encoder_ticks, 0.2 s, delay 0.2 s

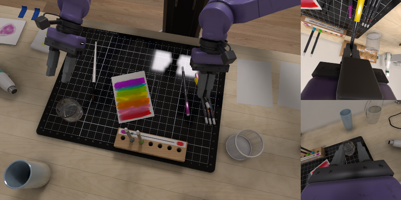R joints 161 40 13 127 -123 -46 -60, 579 -291 933, 84 -12 -53, -15 -99 0, 39. L joints 134 36 55 123 -87 -78 -55, 528 127 910, 67 9 -74, -20 98 -6, 8. Torso joints 601. Base. Camera 791 46 1499, -33 -10 -94, -24 97 -2
3882,2506,2197,3488,654,1521,1363,39,3576,2456,2669,3451,1064,1160,1417,8,601,0,0,2048

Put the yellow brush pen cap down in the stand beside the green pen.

3883,2506,2197,3488,655,1523,1361,39,3540,2318,2663,3411,834,1107,1606,0,601,0,0,2048
